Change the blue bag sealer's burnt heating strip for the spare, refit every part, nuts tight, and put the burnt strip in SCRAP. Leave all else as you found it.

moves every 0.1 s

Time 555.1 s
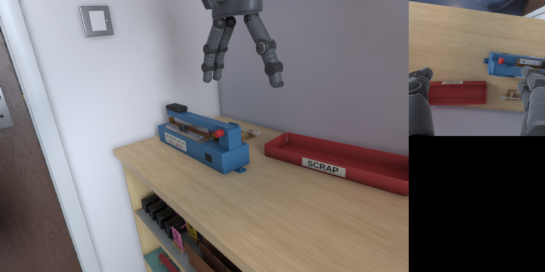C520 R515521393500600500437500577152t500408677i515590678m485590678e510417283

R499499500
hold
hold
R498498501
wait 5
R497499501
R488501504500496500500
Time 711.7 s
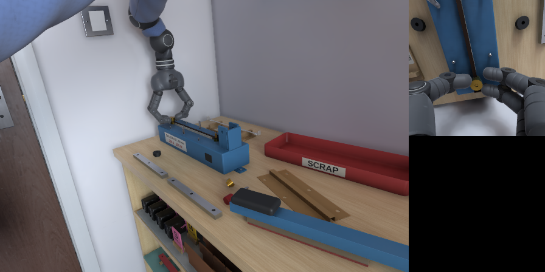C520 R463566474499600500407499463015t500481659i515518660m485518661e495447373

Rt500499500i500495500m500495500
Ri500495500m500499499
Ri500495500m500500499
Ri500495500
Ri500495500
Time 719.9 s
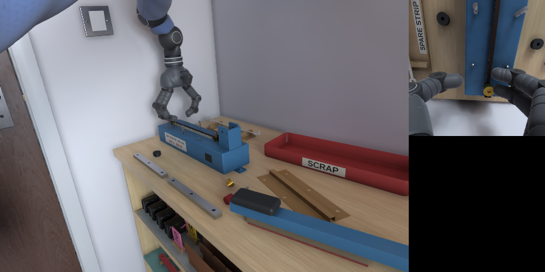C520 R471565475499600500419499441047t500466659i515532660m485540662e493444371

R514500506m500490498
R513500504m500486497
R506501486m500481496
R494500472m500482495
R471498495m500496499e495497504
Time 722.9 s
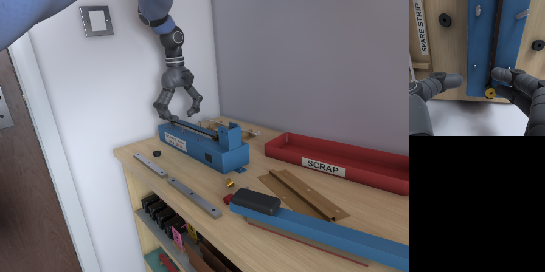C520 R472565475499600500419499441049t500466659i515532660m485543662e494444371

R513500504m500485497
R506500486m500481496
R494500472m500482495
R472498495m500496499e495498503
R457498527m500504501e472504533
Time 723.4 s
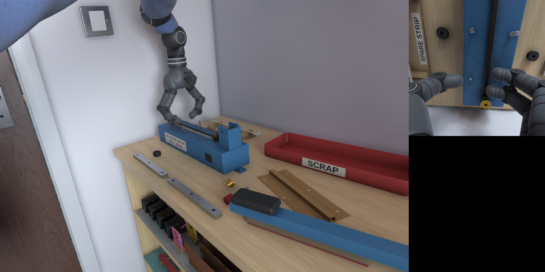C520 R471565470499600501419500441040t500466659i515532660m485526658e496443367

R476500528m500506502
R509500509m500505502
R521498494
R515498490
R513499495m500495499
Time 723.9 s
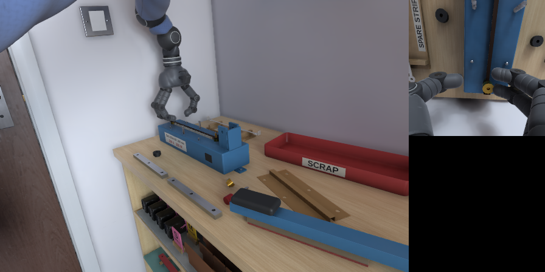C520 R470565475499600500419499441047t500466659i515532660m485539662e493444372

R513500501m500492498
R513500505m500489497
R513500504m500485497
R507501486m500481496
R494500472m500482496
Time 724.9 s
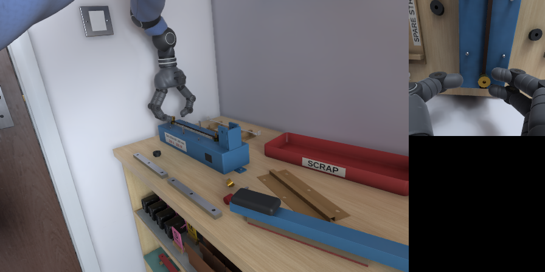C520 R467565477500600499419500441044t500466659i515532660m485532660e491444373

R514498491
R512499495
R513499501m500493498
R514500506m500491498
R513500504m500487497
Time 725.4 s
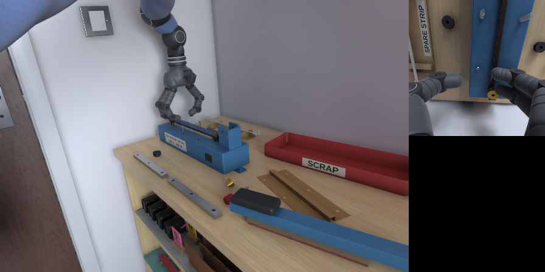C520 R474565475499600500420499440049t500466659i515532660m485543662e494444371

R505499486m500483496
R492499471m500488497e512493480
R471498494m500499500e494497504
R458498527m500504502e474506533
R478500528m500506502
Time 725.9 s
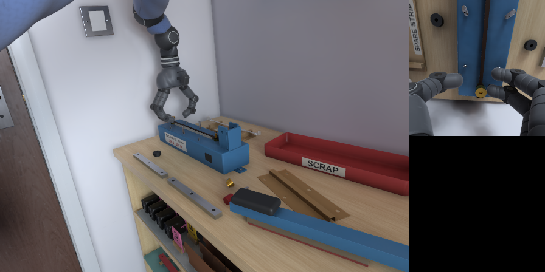C520 R466565474500600500419500441042t500466659i515532660m485529659e492443372

R508500509
R517498497
hold
Rm500496499
Rm500494499
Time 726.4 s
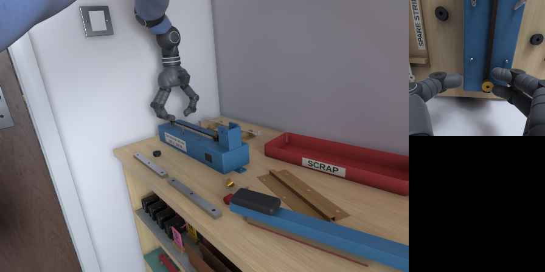C520 R469564477499600500419500441046t500466659i515532660m485537661e492444373

R499500499
R492500494m500493498
R486500491500499500500m500493498
R487500496500491500500
R492500503500482500500t500506500i500496500m500496501
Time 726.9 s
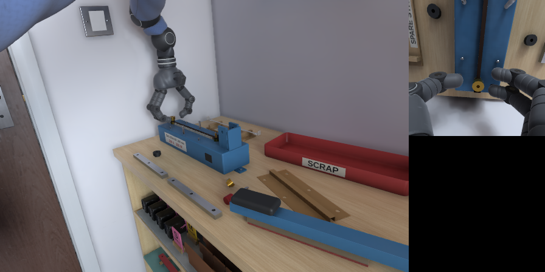C520 R465565474500600500423500437042t500466659i515532660m485530659e492443372

R495501506500479500500i500489500m500496501
R495502506500480500500t500506500i500495500m500496501
R496501503500488500500i500495500m500495500
R499499501500496499500t500502500i500495500m500495500
Rt500502500m500495500
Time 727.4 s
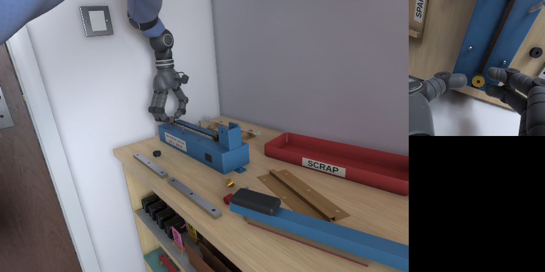C520 R463566476500600500443500418028t500473659i515524660m485524660e488441374

R499499500500500500500t500503500i500495500m500495500
Rt500504500i500495500m500495500
Rt500504500i500495500m500495500
Rt500504500i500495500m500495500
Rt500504500i500495500m500495500
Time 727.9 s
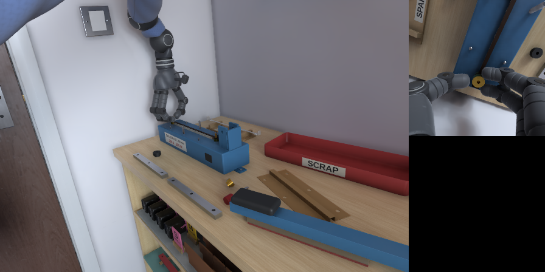C520 R463566476500600500443500418016t500478659i515516660m485517660e488441374

Rt500505500i500495500m500495500
Rt500505500i500501500m500495500
Rt500505500m500500499
R499499500t500500499i500498499m500499499
Rt500501498i500494498m500497498
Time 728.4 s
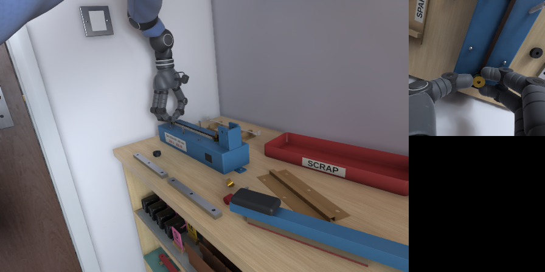C520 R463566476500600500443500418009t500483660i515515661m485514660e488441374

hold
Rt500503498
Ri500497499
hold
hold
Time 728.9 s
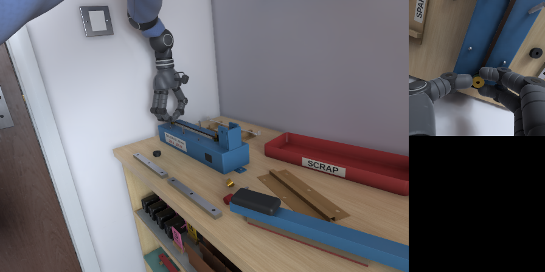C520 R463566476500600500443500418008t500482658i515513660m485513660e488441374

R499499500500491500500m500497499e495496502
R498498500500484500500
R498496500500488500500
R499495500t500504498i500496498
R499492501m500497498
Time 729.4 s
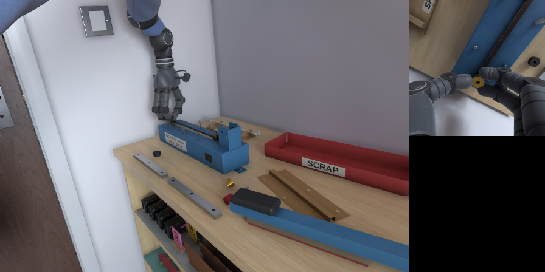C520 R463565476500600500457499410008t500482658i515513660m485513660e486438374

R499490500
R499493500
R499497500
hold
hold
R499497500
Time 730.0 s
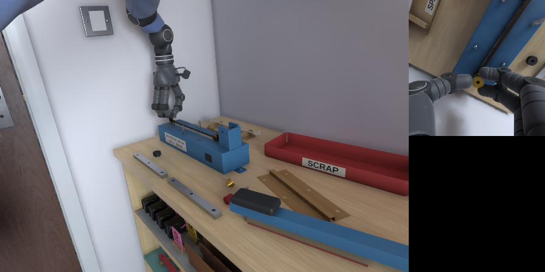C520 R463563476500600500456499410007t500482658i515512660m485512660e485437373

R497495499
R487490493500502500500
R475487487500503500500
R466493482500504499500
R461503479500506500500
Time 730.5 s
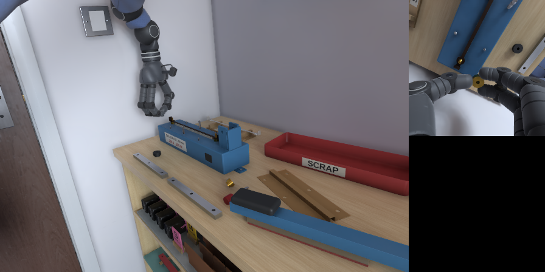C520 R452559470500600500452500412007t500482658i515512660m485512660e485434370

R458510479500506500500e503503500
R459513480499505500500e500504504
R459516480499505501500e501508506
R462520481500505501500
R471528484500504500500
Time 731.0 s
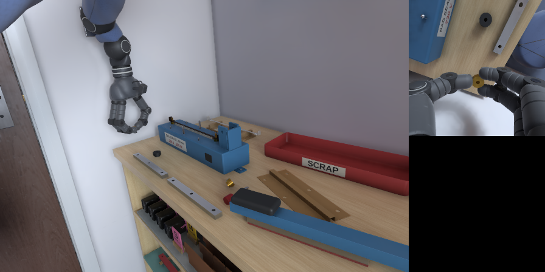C520 R431569458500600500443501418007t500482658i515512660m485512660e486437372

R480533490499503500500
R489532495
R496526498
R499518499
R499510500t500503499i500497499m500498499
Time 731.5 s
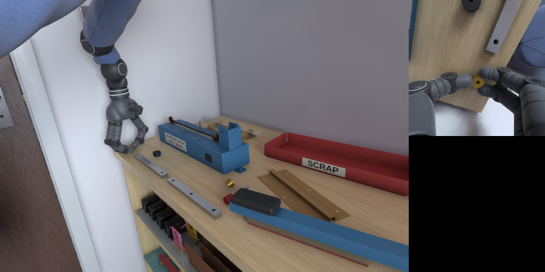C520 R428583456500600499441500419007t500482658i515512660m485512660e488447378

Rt500501500i500499500m500499500
Rt500499500i500501500m500501500
Rt500498500i500502500m500502500
Rt500497499i500503499m500504499
Rt500496500i500504500m500505500
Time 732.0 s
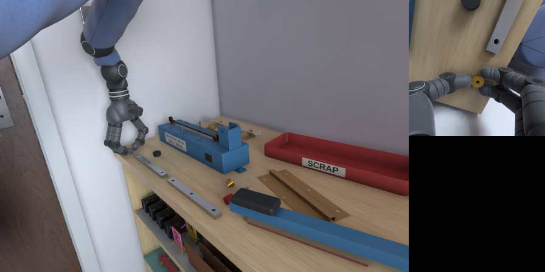C520 R428584456500600499442500419013t500480658i515515660m485515659e488447379

Rt500495500i500508500m500507500
Rt500498500i500506500
hold
hold
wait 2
R499492500e500495497
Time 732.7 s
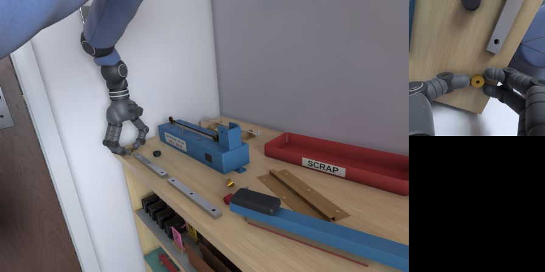C520 R428584456500600499442500419022t500477658i515521660m485521660e488447379

R500483499e499489493
R507471497500501500500e503484485
R516464495500503500500t500504500i500496500m500496500e506481478
R529466492500505500500t500503500i500499500m500499500e513483472
R540473489500506500500t500504500i500497500m500497500e518487470
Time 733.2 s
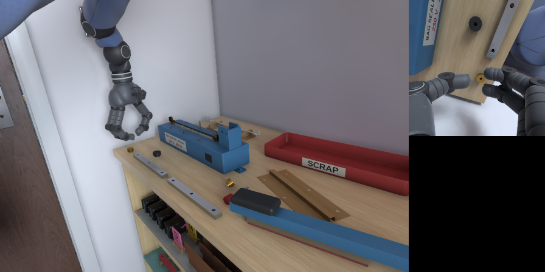C520 R435569454500600500438500421018t500479658i515520660m485519660e490438369

R545478488500507500500t500501500i500499500m500499500e520491469
R546481488500507500500t500502499i500498499m500498499e519493470
R546482487499508500500t500499500i500499500m500499500e517495471
R547483487499508499500t500501499i500498499m500498499e516495472
R547485488500507499500t500499500i500499500m500500501e515497474
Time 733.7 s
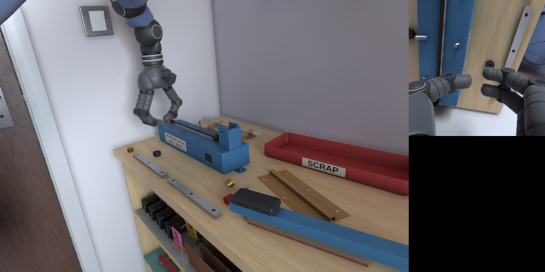C520 R462559448499600500428500431014t500481658i515518660m485518659e501434352

R547487488500507499500t500502499i500498499m500499499e514498475
R547492487499508499500t500500501i500500501m500500501e513500478
R543497488499507500500e513503482
R529509493500505500500
R514519496
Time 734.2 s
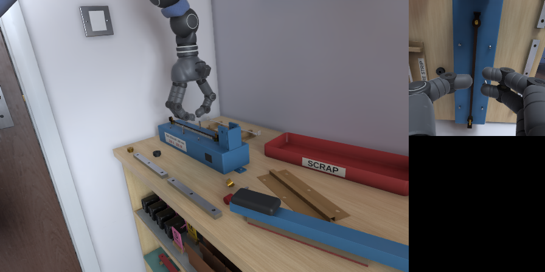C520 R485557443499600500420499440014t500481658i515517660m485517660e510435341

R504515499
hold
R498498500500500499500
hold
R499500500
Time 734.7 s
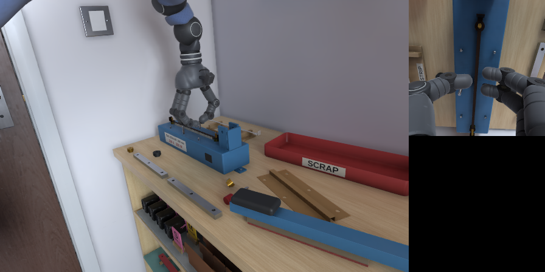C520 R487561443500600500419500441014t500481659i515517660m485517660e511437341

R498508500
R498516500
R499514500
R499508500
R498503500
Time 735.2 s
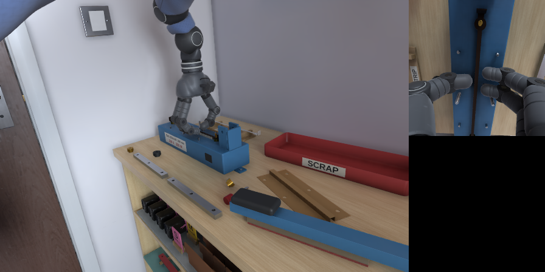C520 R487567443500600500419499441014t500481659i515517660m485517660e513440343

hold
hold
Rt500504500i500495500m500496500
Rt500505500m500495500
Ri500495500m500495500
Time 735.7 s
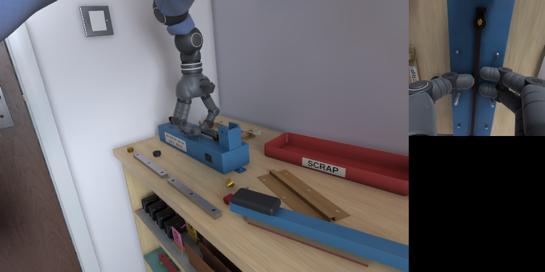C520 R487568443500600500419500441006t500485659i515514660m485514660e513440343

Rt500504500i500495500m500495500
Rt500503500i500495500m500495500
Rt500504500i500495500m500495500
Rt500499499i500499499m500500499
R499497500t500501498i500498498m500499498
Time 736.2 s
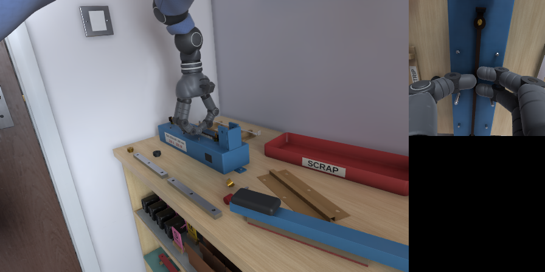C520 R487567443500600500419500441000t500487658i515509660m485509660e513440343

R499496500t500502498m500499498
R499493500t500503499i500497499m500497499
R499491500m500498500
R499488500e496494499
R498487500
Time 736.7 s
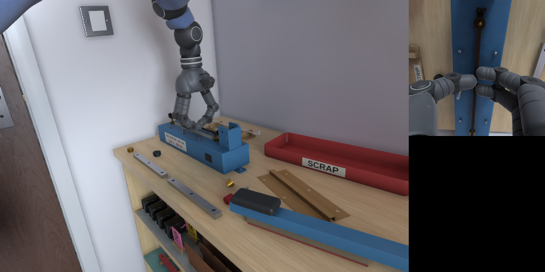C520 R487563443500600500419500441000t500488658i515508660m485509660e512438342

R498491500m500497499
hold
hold
R500486500
R502472499
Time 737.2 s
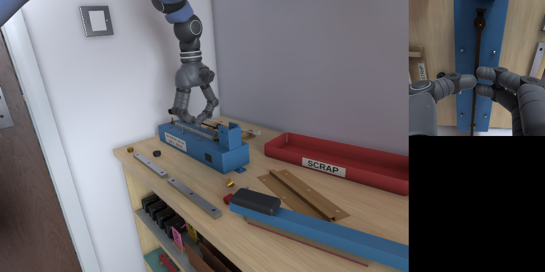C520 R487558442500600500419500441000t500488658i515508660m485508660e510436341

R512466493
R524470486499499499500e497485480
R536481480e502490478
R543493478499498500500e508498477
R545502476499497500500e511503478
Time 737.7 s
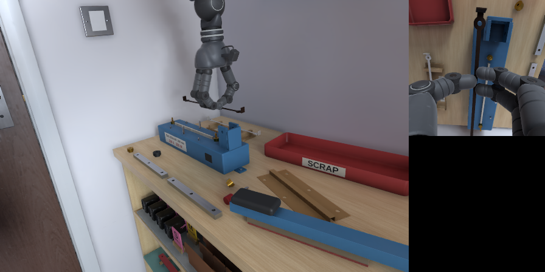C520 R505548434500600499421499439000t500488658i515508660m485508660e511430329

R545505475499498499500e511505480
R545506476499498499500e511506481
R544507476499498499500e510507483
R544508476499498498500e512510484
R544509476e520520482
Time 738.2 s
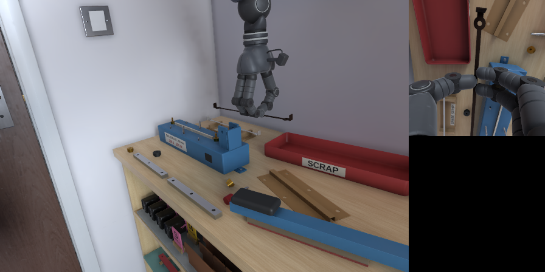C520 R531553421501600498423500436000t500488658i515508660m485508660e518433318

R544510476499498499500e520522483
R545512475499498499500e513515486
R543510476499498499500
R543510476499498498500
R544511476499498498500e514519488
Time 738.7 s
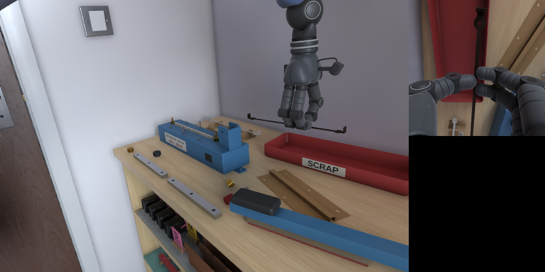C520 R557559409502600497426499433000t500488658i515508660m485508660e525440309

R543512476e517525487
R543514477500498499500
R540514478
R530514483499499498500
R519514489499499498500
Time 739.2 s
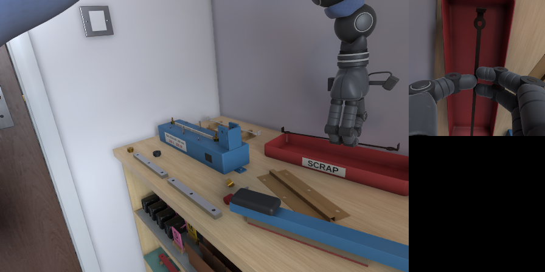C520 R578568398502600496428499431000t500488658i515508660m485508660e532450304

R509509495
hold
hold
hold
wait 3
R498498501
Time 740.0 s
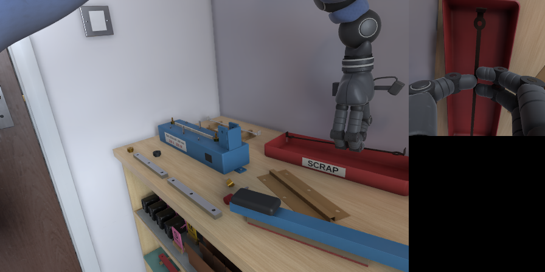C520 R580570397503600496428500431000t500488658i515508660m485508660e533451304

hold
hold
hold
R499506500
R499514499e508517500
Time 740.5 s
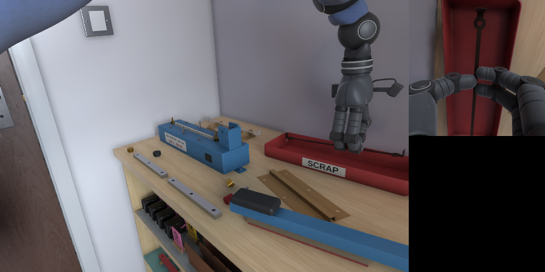C520 R580572398503600496428500431000t500488658i515508660m485508660e533452304

R499518499e512525497
R499517498
R498512499
R498506501i500499499m500498499
R498502501t500501500i500499500m500499500
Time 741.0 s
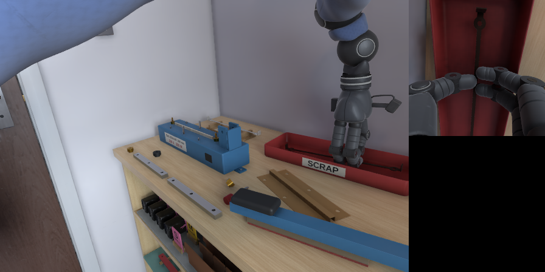C520 R580579397503600496428500431000t500488658i515508660m485508660e536459303

Rt500499500i500501500m500501500
Rt500497500i500502500m500502500
Rt500496500i500504500m500504500
R499498500t500495500i500505500m500505500
Rt500495500i500507500m500507500
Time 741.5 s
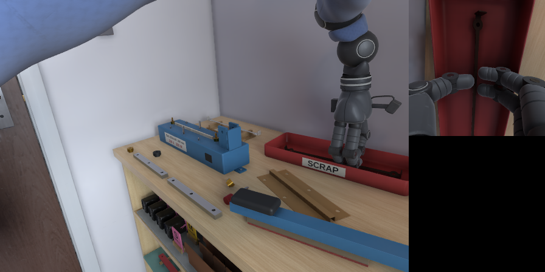C520 R580579397503600496428500431006t500483658i515512660m485513660e536460303

Rt500497500
Rt500499500i500504500
hold
hold
hold
R499492500
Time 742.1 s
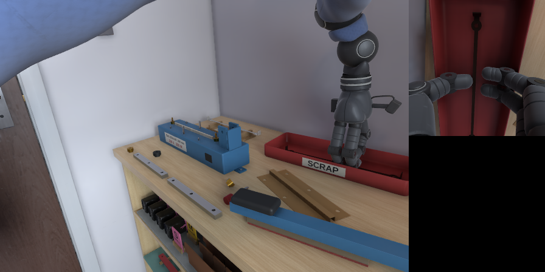C520 R580579397503600496428500431013t500482658i515517660m485517660e536460303

R499485500
R498480500
R496479503
R487483517500501500500
R477490532
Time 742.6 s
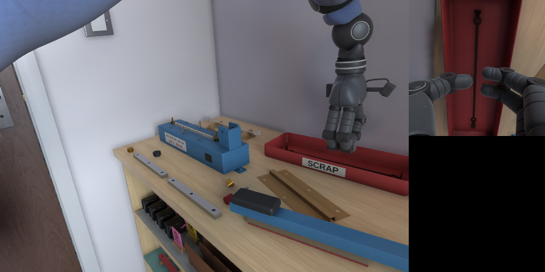C520 R578571400503600497428500431013t500482658i515517660m485517660e535456304

R470495541500502501500e495500533
R468496543501502501500e494501534
R468495543501502500500e494503534
R468496543501502500500e494504535
R468496544501502501500e493505536
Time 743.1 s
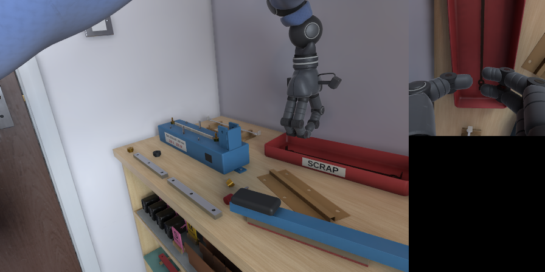C520 R558569425502600497425500434013t500482658i515517660m485517660e530455322

R468498544501502501500e492506536
R468498544501502501500e490507536
R467497543501502500500e489506537
R467497543501502500500e488507537
R468497543501502501500e487508538
